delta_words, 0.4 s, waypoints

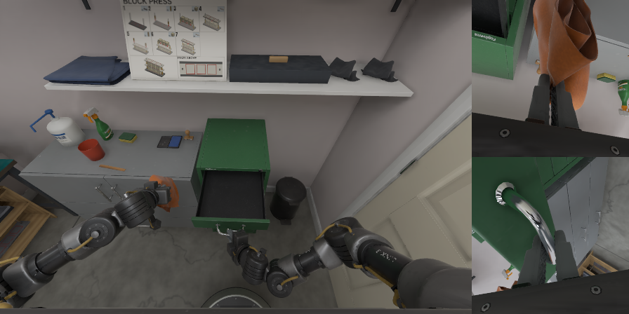R -25 783 264, -41 60 69, -2 74 -67, 12. L -278 581 365, -8 68 73, -100 -3 -8, 5. Base. Head 0 48. Camera 1637, 0 74 67, 100 0 0

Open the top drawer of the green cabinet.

R near 7 tipaway 0 close 12 L right 0 open 2
